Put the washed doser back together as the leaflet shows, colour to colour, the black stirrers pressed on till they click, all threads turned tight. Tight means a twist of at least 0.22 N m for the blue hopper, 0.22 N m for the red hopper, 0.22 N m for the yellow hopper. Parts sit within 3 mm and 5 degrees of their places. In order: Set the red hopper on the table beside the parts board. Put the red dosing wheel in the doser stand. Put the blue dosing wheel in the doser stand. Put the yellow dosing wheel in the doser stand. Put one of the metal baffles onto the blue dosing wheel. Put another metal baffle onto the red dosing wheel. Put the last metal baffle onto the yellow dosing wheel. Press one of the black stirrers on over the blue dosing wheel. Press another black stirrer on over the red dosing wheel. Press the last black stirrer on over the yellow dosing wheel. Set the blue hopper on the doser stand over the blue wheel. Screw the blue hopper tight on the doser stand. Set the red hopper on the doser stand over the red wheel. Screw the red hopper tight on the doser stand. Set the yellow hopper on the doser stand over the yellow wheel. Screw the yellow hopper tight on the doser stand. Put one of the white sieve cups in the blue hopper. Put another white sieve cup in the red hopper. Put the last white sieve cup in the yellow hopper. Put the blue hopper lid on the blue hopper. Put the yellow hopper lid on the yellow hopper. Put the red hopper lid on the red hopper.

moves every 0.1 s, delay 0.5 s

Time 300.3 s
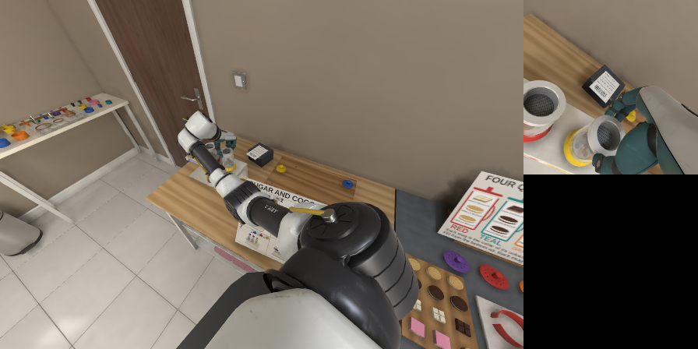C547 R459628407500600500552500586050t515516624i524581626m506582625r490543556l478542551e489604321 E451547

Rt500492500i500506500m500506500r500498503l500498504
Rt500494500i500503500m500502500r500499503l500499503
Rr500498507l501498506
R500494498r500499503l500500503
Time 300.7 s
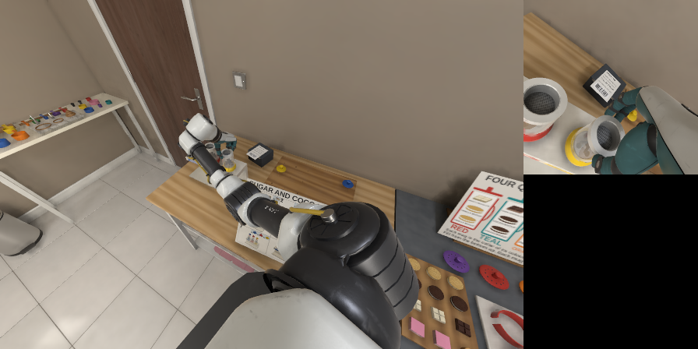C547 R459630407500600501552500586053t515514624i524582626m506583625r490543556l478542551e489604321 E451547

R500488498r500500502l500500503
R502480499500500500500r500500502l500500502
R506474500
R516469502t500512500i500491500m500488500r500499504l501499502
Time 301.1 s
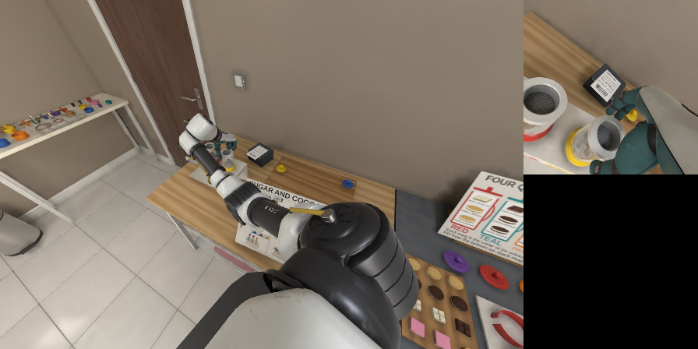C547 R459630407500600500552500586065t515507624i523587626m506588625r490542559l478541554e489604321 E451547

R530466505500501500500l501499502
R544469508t500511500i500490500m500488500
R553475510500502500500t500508500i500490500
R556484510500502500500t500502500i500494500m500495500
